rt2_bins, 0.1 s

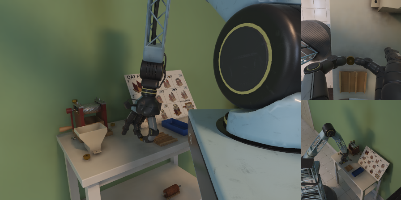R 322 -419 836, 17 12 -98, 62 -79 1, 19, tips 0 -23 157, 30 104 172, 0 19 160, -30 113 165. Base. Camera 216 295 1155, 9 -97 -22, -100 -9 -4

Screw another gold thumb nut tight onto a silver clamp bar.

0 140 118 142 127 129 113 248 128 128 128 128 128 128 128 128 128 128 127 129 128 128 128
